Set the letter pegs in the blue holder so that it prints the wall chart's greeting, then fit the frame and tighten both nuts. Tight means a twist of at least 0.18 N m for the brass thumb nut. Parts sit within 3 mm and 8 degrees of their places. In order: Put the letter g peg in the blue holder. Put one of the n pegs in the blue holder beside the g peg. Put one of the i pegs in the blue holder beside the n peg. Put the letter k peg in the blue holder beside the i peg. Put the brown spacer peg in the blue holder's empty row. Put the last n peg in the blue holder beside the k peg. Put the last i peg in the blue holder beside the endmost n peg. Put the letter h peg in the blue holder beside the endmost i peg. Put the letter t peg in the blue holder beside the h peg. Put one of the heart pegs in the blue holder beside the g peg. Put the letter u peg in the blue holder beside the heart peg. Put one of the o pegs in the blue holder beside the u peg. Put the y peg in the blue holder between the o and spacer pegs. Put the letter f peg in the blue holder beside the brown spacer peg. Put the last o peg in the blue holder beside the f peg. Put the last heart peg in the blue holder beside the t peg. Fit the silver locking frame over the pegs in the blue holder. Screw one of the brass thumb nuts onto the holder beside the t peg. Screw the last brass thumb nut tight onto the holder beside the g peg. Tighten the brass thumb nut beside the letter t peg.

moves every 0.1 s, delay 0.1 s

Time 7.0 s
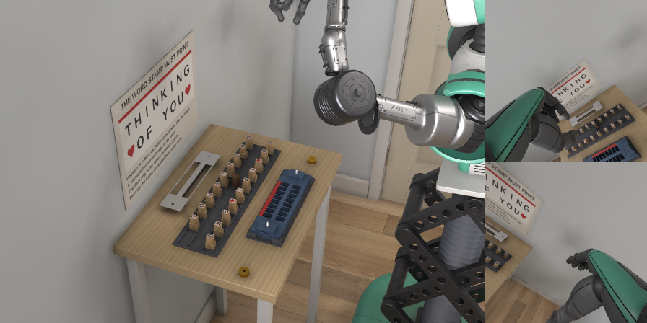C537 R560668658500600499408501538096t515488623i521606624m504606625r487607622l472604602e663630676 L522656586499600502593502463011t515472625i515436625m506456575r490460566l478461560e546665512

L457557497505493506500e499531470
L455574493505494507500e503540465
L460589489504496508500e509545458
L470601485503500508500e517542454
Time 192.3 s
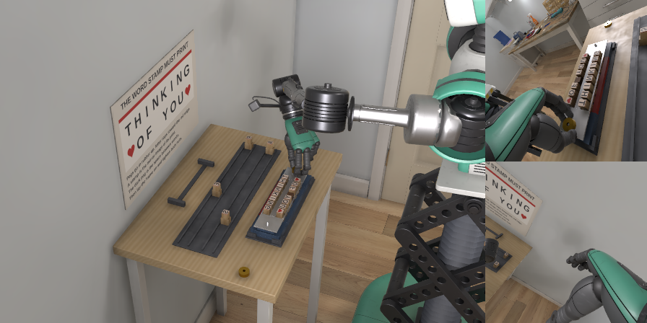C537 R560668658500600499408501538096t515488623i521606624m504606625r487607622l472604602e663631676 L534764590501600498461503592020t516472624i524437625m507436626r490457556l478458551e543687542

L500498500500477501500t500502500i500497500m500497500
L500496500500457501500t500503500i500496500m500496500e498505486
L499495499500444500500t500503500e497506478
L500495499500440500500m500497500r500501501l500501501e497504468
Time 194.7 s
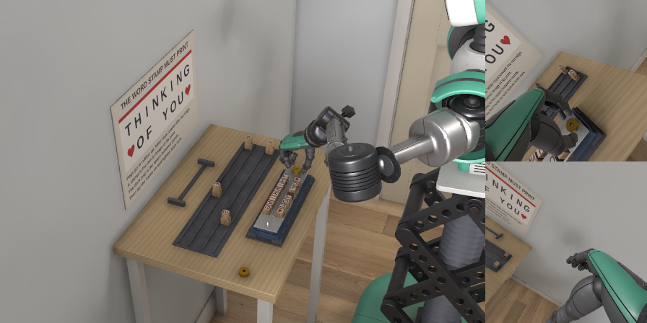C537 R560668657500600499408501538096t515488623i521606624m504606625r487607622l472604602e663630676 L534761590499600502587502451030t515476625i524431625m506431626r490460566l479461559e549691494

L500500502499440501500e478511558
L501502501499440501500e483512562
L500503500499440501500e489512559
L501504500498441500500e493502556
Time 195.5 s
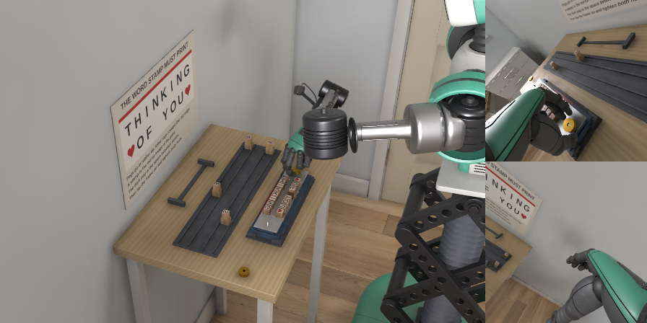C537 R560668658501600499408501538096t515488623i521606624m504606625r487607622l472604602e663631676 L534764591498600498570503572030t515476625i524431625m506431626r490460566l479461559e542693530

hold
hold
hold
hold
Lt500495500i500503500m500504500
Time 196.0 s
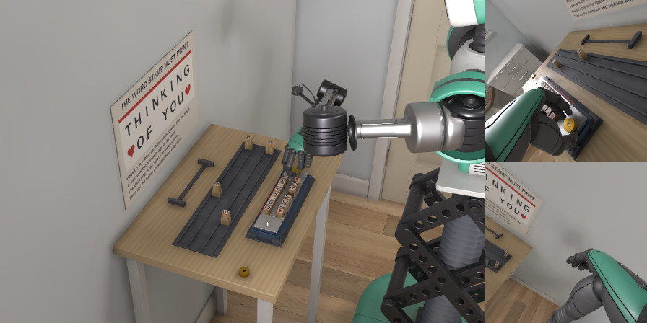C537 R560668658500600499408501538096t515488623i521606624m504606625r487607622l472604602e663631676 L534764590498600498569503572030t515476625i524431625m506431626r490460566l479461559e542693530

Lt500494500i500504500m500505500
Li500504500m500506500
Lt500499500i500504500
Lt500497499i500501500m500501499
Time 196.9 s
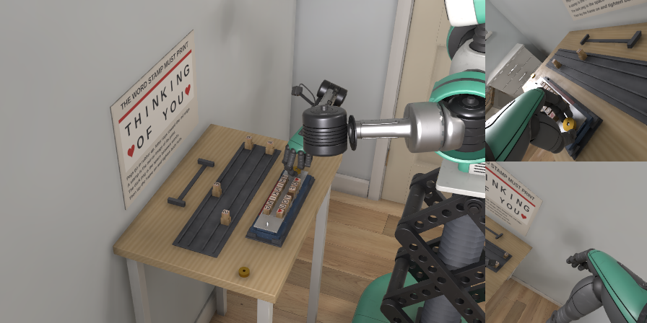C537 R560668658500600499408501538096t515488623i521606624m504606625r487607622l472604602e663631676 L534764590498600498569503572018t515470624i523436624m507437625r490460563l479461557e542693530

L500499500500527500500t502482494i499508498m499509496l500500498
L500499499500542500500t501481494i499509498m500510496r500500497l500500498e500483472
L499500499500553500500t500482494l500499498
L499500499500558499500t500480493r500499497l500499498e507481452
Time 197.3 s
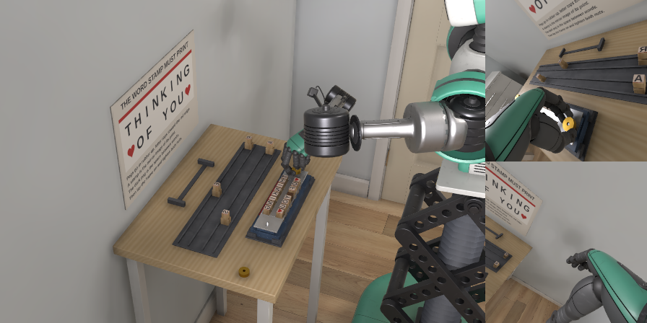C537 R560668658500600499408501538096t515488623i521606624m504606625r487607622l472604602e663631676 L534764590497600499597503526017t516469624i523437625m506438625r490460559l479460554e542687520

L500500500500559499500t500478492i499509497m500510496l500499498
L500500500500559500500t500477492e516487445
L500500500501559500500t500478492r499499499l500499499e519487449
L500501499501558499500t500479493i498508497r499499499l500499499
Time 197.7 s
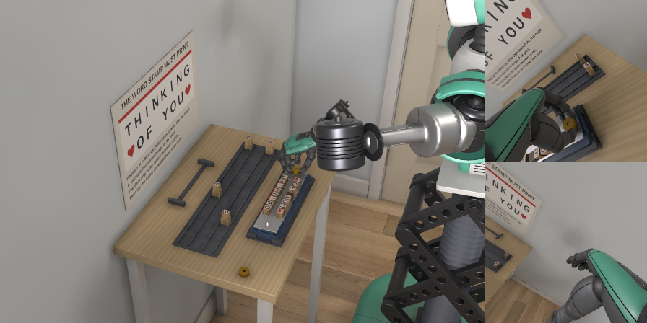C537 R560668657500600499408501538096t515488623i521606624m504606625r487607622l472604602e663631676 L534764590498600500585502447016t516469624i524437625m506438625r490459557l478459552e547681499

L500501499500554499500t500481493m500509496e514483475
L500500500501540499500t500482494r500499499
L500500500501527499500
L500501500501519499500t500481493r500499499e500482508
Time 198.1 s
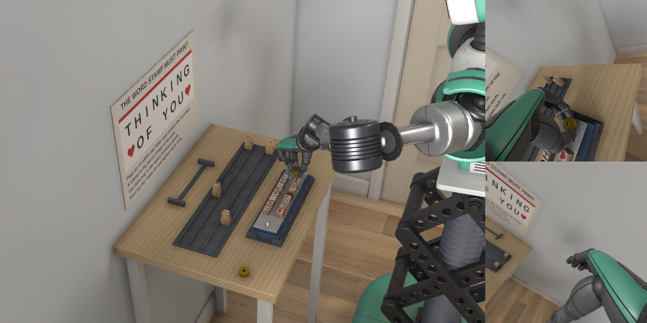C537 R560668658500600499408501538096t515488623i521606624m504606625r487607622l472604602e663630676 L534764590499600502544502410017t516469624i523437624m506437625r490458556l478458551e551676493

L500501500500517500500t498487496i499506499m500507498
L500501500500517499500e498476517
L499500500500517499500t498483495i499508498m500509497e498484514
L499501500500519500500t500480493i499509497m500511495
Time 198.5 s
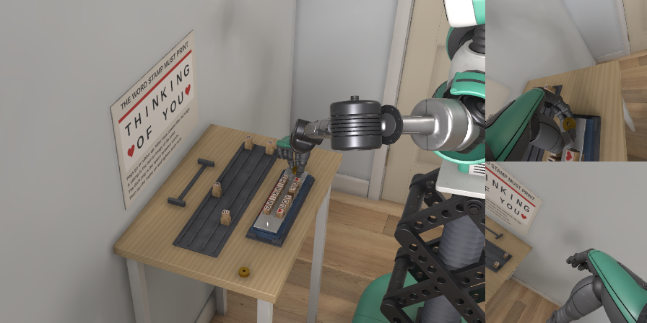C537 R560668658500600499408501538096t515488623i521606624m504606625r487607622l472604602e663630676 L534764590500600502518502402017t515469624i524437625m506437625r490457556l478458551e550666499

L500501501500522500500t500483494i499507497m500509496
Re501500500 L500501500500526500500t499482494e499544482
L500501500501527499500t500481494e499543488
L500500500500528499500t500479493i499507498m500509496e498538497
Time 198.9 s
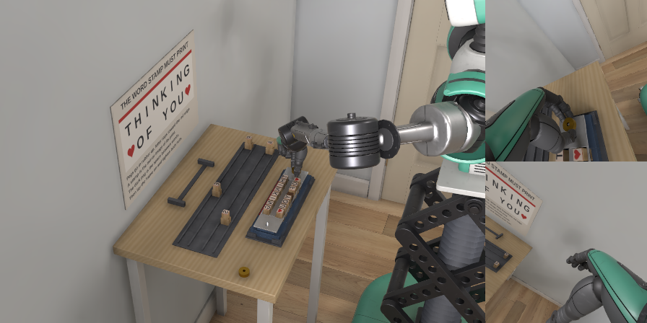C537 R560668657500600499408501538096t515488623i521606624m504606625r487607622l472604602e663631676 L534764590500600502489502401017t515470624i524437624m506438625r490457556l478458551e550676495

L501500500500538500500t500478493i498509498m500510496
L501500500500550500500t499478492
L501500500501558499500
L500500501500560499500t500480493e484511550
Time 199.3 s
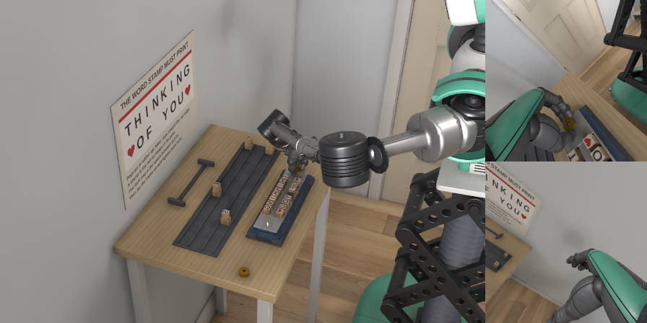C537 R560668658500600499408501538096t515488623i521606624m504606625r487607622l472604602e663630676 L534764590501600502437502422017t515469624i523437625m507437625r490457556l478458551e547688499

L500500501500560499500t500482494i499508497m499509496
L500500501500560500500t500483494i499507497e490502557
L501500500499560500500t499484495i499507498m500508497
L501500500499560500500e498493552
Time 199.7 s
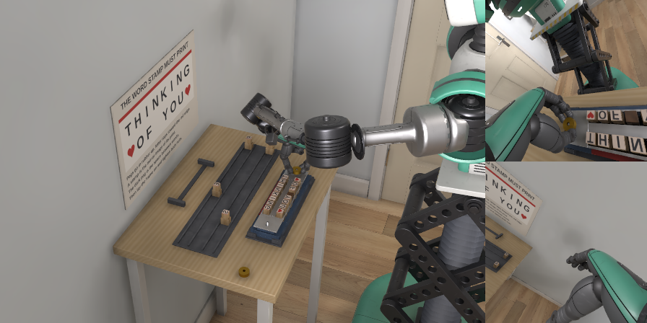C537 R559668658501600499408501538096t515488623i521606624m504606625r487607622l472604602e663630676 L534764590503600501400503494017t516469624i524437625m506438625r490457556l478458551e542692519

L501500500499559500500t498482494m500509496
L500499500499558500500e502492539
L500499500499544500500t497483494
L500499500499528501500t497483495m500508497
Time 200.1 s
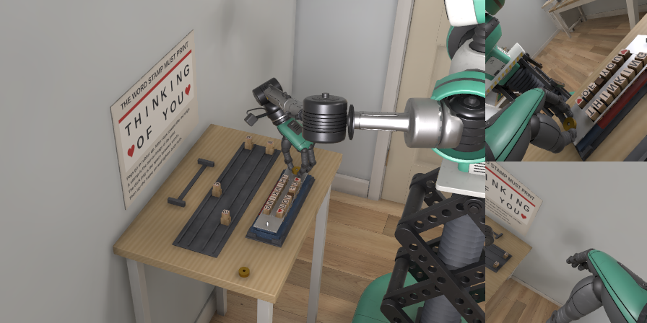C537 R560668658501600499408501538096t515488623i521606624m504606625r487607622l472604602e663631676 L534764591503600499426503567017t516469624i524437625m506438625r490457556l478458551e542690537

L500499499499513501500
hold
Lt496485495m500507497
Lt495486495i499507498
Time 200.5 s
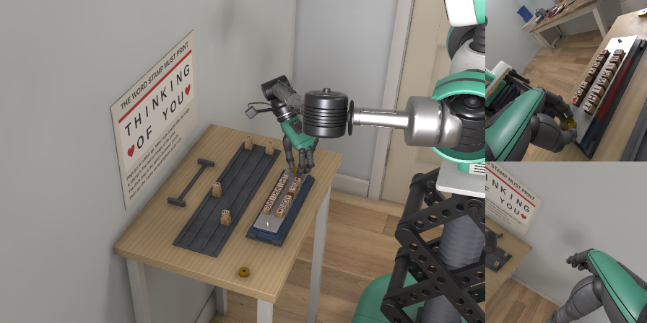C537 R560668658500600499408501538096t515488623i521606624m504606625r487607622l472604602e663631676 L534764591502600498438503578017t517469624i524437625m506438625r490457556l478458551e542689540

Lt495487496i499506498
Lt497493498i499503499m500504499
Lt500499500i500501500m500501500
Lt501501500i500499500m500499500
Lt500501500i500498500m500498500
Lt500501500i500497500m500497500
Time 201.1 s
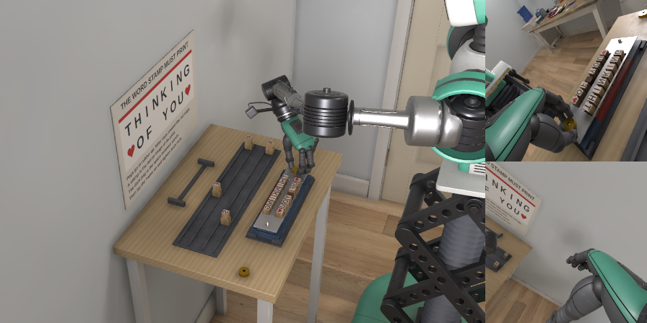C537 R560668658500600499408501538096t515488623i521606624m504606625r487607622l472604602e663631676 L534764591502600498438503578021t517471625i524435625m505436626r490457556l478458551e542689540

Lt500502500i500497500m500497500
Lt499507499i500494500m500493499r500502502l500501501
Lt498507500m501494500r500502506l501502505
Li500497500m501496500r500500505l500502503
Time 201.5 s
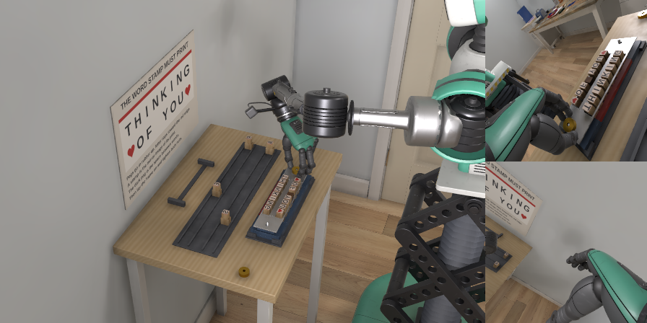C537 R560668658501600499408501538096t515488623i521606624m504606625r487607622l472604602e663631676 L534764590502600498438503578029t516475624i524431625m505431625r490459557l478459551e542688540

Lt499501500r500500503l501502505
L500499500r500500502l500501504
L500495500r500500502
L500489500r500500502
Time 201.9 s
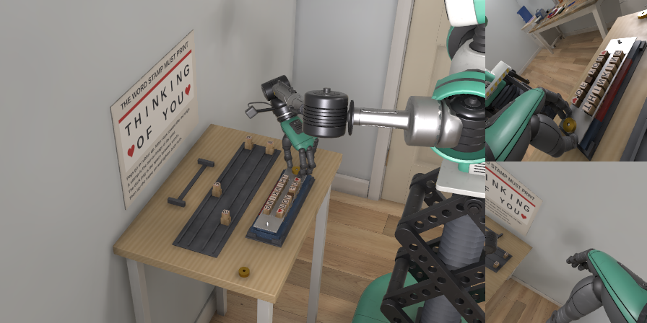C537 R560668658500600499408501538096t515488623i521606624m504606625r487607622l472604602e663631676 L534764590502600498438503579034t515478624i524429625m506429625r490459562l478461557e542688540

L501483500r500500502l501500502e500488497
L499479495500494500500r500500502
L494479485500482500500r500500502
L489484474500467500500
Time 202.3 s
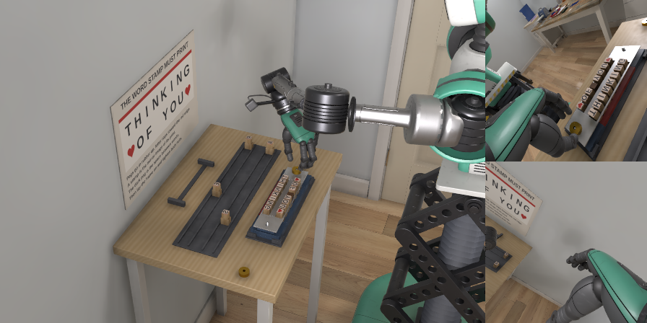C537 R560668658500600499408501538096t515488623i521606624m504606625r487607622l472604602e663630676 L534757589502600498434502575034t515478624i524429625m506429625r490459565l479461560e542685538

L486492467500455500500r500501501e499499451
L484498463500448500500e503500444
L484500462500446500500e508501440
L485499462500446500500e514501437
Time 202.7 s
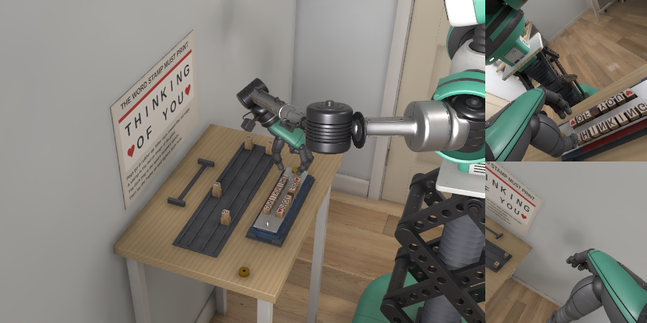C537 R559668658500600499408501538096t515488623i521606624m504606625r487607622l472604602e663630676 L527754574502600500401502512034t515478624i524429625m506429625r490460566l479461560e543684514

L486500462500446500500e519501438
L485500463500445500500e525502439
L484500463500445500500e532502440
L485500463500446500500e538501443
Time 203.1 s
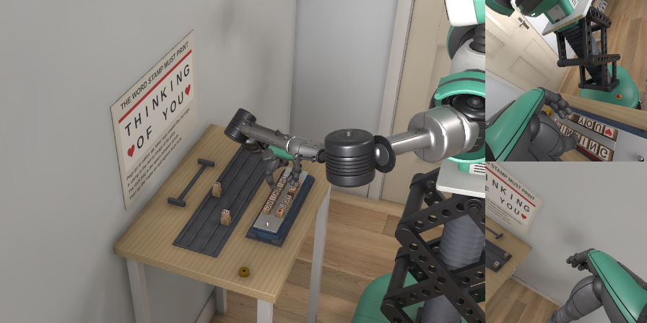C537 R560668658500600499408501538096t515488623i521606624m504606625r487607622l472604602e663630676 L521754559502600501421502439034t515478624i524429625m506429625r490460566l479461560e552685489

L486500462500446501500
L485499463500446501500
L485500463500446501500
L485500464500446500500
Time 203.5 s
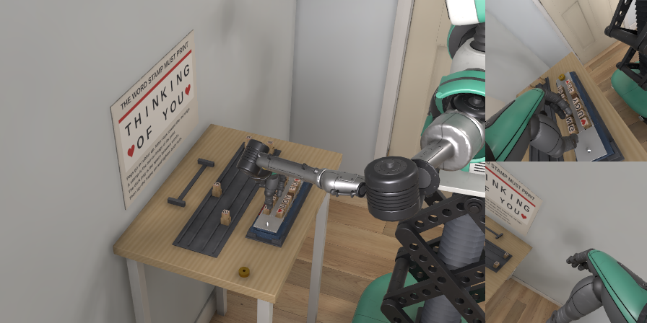C537 R560668658501600499408501538096t515488623i521606624m504606625r487607622l472604602e663630676 L515754546501600502476502403034t515478624i524429625m506429625r490460566l479461560e565686473

L485500464500446500500
L486499464500446501500e544509477
L486499464500447501500e539510484
L486499465500447501500e530507488
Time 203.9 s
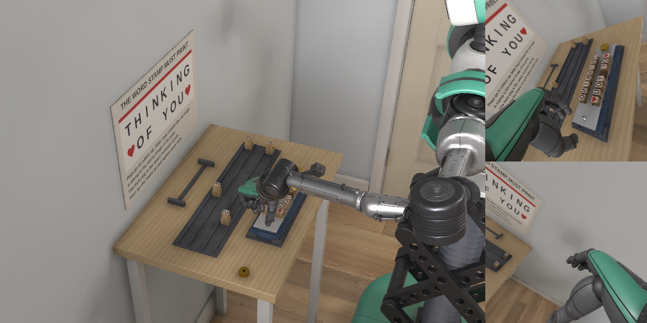C537 R560668658501600499408501538096t515488623i521606624m504606625r487607622l472604602e663631676 L509754529499600502557502418034t515478624i524429625m506429625r490460566l479461560e588690459

L485499466499448501500e520503494
L485501465499448500500e511502497
L484502465499446500500e502502500
L484506466499445500500
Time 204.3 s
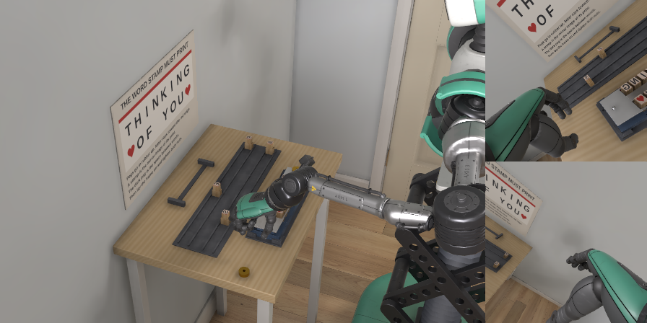C537 R560668658500600499408501538096t515488623i521606624m504606625r487607622l472604602e663631676 L503754515498600502597502477034t515478624i524429625m506429625r490460566l479461560e593691457

L486516471498445501500
L490526478498448501500
L494532487498457500500
L497529495498468500500
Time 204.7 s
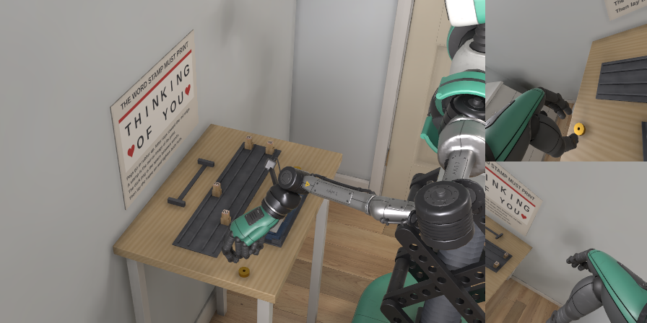C537 R560668658500600499408501538096t515488623i521606624m504606625r487607622l472604602e663631676 L499761506497600501592502540034t515478624i524429625m506429625r490460566l479461560e586690460

L499518499497483500500
L500506500498494500500
hold
hold
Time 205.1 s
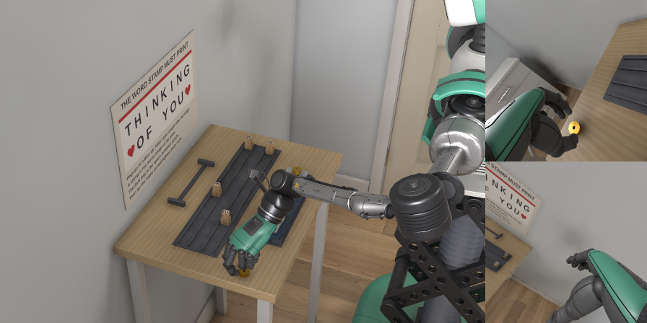C537 R560668658500600499408501538096t515488623i521606624m504606625r487607622l472604602e663631676 L498767506498600499581503558034t515478624i524429625m506429625r490460566l479461560e577689465

L501504501
L501508502500499500500
L501510502
L500509501
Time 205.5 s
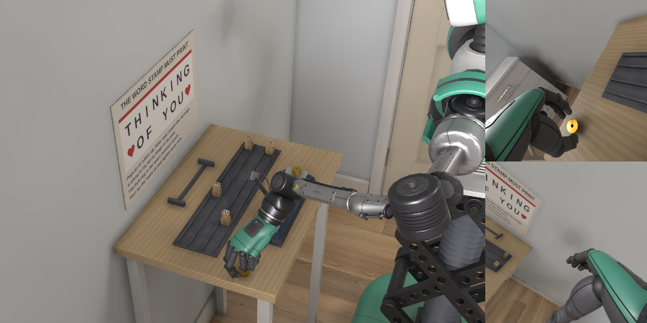C537 R560668658500600499408501538096t515488623i521606624m504606625r487607622l472604602e663631676 L498770506498600499581503559034t515478624i524429625m506429625r490460566l479461560e576690465

L500507500
L500505499
L500502500
hold
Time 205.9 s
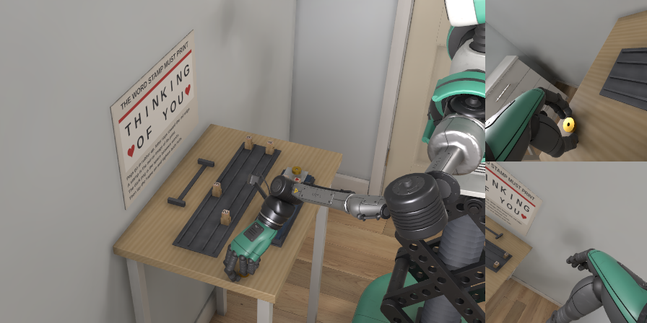C537 R560668658500600499408501538096t515488623i521606624m504606625r487607622l472604602e663631676 L498772506498600498581503559034t515478624i524429625m506429625r490460566l479461560e575690466

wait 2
Lt500496500i500504500m500505500
hold
Li500505500m500505500
Lt500496500i500505500m500504500
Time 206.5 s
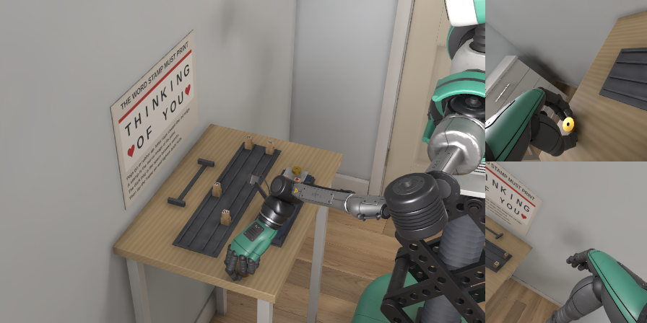C537 R560668658500600499408501538096t515488623i521606624m504606625r487607622l472604602e663631676 L498772506498600499581503559026t515475624i524433625m506434625r490460566l479461560e575690466

Lm500503500
Lt500496500
Lt500496499i500502499m500503499
Lt501487496i499506498m500507497r500500498l500500498
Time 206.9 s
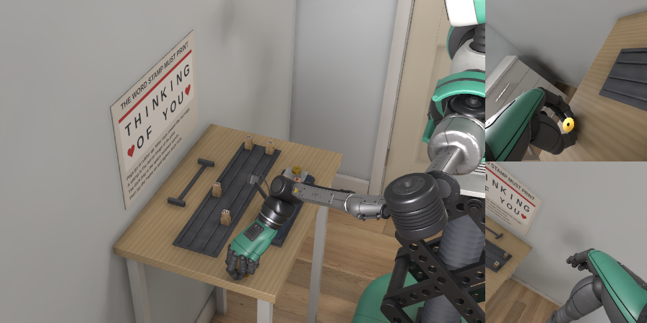C537 R560668658500600499408501538096t515488623i521606624m504606625r487607622l472604602e663631676 L498772506498600499581503559021t515472624i524437625m506436626r490460566l479461560e575690466

Lt502478493i498510497m499511495r500500497
Lt502480494r500500497l501500497
L500492500500498500500r500500497
L500478500500495500500t501489497i500506498m500507497r500500497l501499497
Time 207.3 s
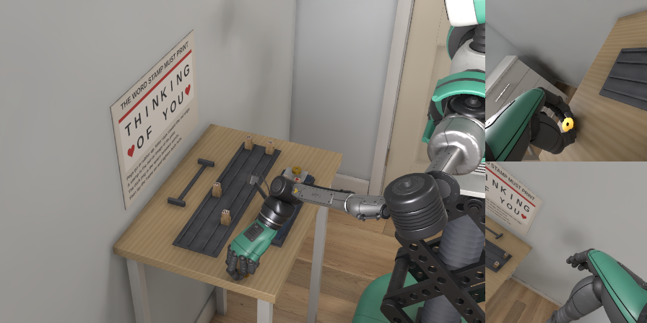C537 R560668658501600499408501538096t515488623i521606624m504606625r487607622l472604602e663631676 L498772506498600499580503560017t515470624i523438625m506437625r490460562l479461557e575690466

L502464504500487500500t500491498i500505499m500506498r500500497
L505455512500474500500r500500497l500500498
L511461526500465500500i499504499r500499497l500500498e468486522
L517477542499461500500l500500498e455487537
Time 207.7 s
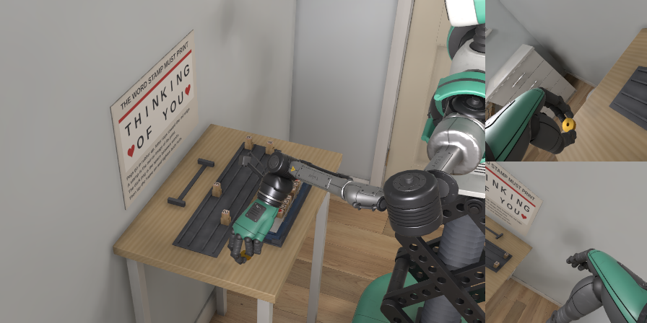C537 R560668657500600499408501538096t515488623i521606624m504606625r487607622l472604602e663631676 L500758509498600499563502578018t515471624i524439625m506437625r490460559l479460554e574688467

L521492551499461499500t501492498i499503499m500505499r500499498l500499498e452490546
L524500555499461499500t501493498i500502499m500504499e455497551
L523501550499464499500t501494499r499499499l500499499e464500548
L520503542499470499500t500495499m500503499l500499499e473501542
